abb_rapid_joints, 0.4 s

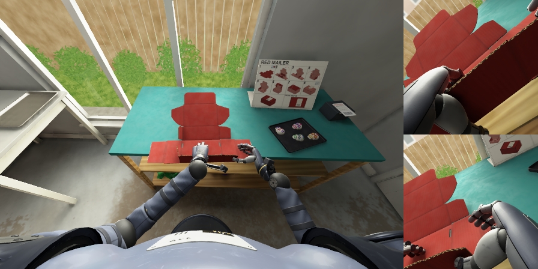R joints -20 22 -3 112 46 -25 44, 459 -181 854, 40 79 -46, 89 -45 0, 67, tips 15 6 124, 21 88 125, 4 88 125, -12 88 122, -28 90 108. L joints 7 7 -48 103 -25 -68 48, 462 -12 805, 22 -2 -98, -97 9 -22, 84, tips 15 2 125, 21 -96 125, 4 -97 125, -12 -96 122, -28 -97 106. Torso joints 745. Base. Head 0 53. Camera 119 0 1449, 61 0 -79, 0 -100 0
T_ROB_R: MoveAbsJ [-20.2,21.9,-3.3,112.4,45.9,-24.5,43.6], vmax, fine, tool0;
T_ROB_R: g_MoveTo 67.0;
T_ROB_R: Set_thumb [15.1,5.7,124.2];
T_ROB_R: Set_index [21.0,87.8,125.2];
T_ROB_R: Set_middle [3.7,87.6,125.1];
T_ROB_R: Set_ring [-12.4,88.2,121.6];
T_ROB_R: Set_little [-27.9,90.2,108.5];
T_ROB_L: MoveAbsJ [7.2,6.8,-48.5,103.5,-25.5,-67.8,48.1], vmax, fine, tool0;
T_ROB_L: g_MoveTo 83.5;
T_ROB_L: Set_thumb [15.0,1.9,124.6];
T_ROB_L: Set_index [21.4,-96.0,125.0];
T_ROB_L: Set_middle [4.3,-97.3,124.8];
T_ROB_L: Set_ring [-12.4,-96.0,121.6];
T_ROB_L: Set_little [-27.6,-96.7,106.3];
Set_torso [745.5];
Set_base [0.0,0.0,0.0];
Set_head [0.0,52.8];

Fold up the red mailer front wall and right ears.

T_ROB_R: MoveAbsJ [-8.6,20.1,-8.6,104.7,45.8,-28.0,42.8], vmax, fine, tool0;
T_ROB_R: Set_thumb [14.9,6.0,124.4];
T_ROB_R: Set_index [21.0,87.9,125.0];
T_ROB_R: Set_ring [-12.3,88.4,121.6];
T_ROB_R: Set_little [-27.9,89.4,108.8];
T_ROB_L: MoveAbsJ [8.3,6.5,-47.8,100.6,-21.1,-68.2,46.5], vmax, fine, tool0;
T_ROB_L: g_MoveTo 83.3;
T_ROB_L: Set_thumb [15.0,2.1,124.8];
T_ROB_L: Set_index [21.8,-95.4,124.6];
T_ROB_L: Set_middle [6.3,-96.3,127.8];
T_ROB_L: Set_ring [-12.4,-95.6,121.6];
T_ROB_L: Set_little [-27.8,-97.3,106.0];
Set_torso [744.7];
Set_base [-0.1,0.0,0.0];
